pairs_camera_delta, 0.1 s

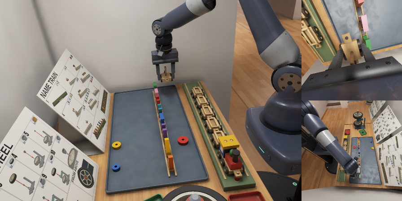R 69 -109 1112, 9 84 53, -99 12 -2, 53. Base. Camera 601, -10 -85 -52

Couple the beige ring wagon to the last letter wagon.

position x=+54 y=-7 z=+17 rotation rx=+0.1 ry=+0.2 rz=-0.3 grip=-11 | base forward=+0 left=+0 turn_left=+0.0
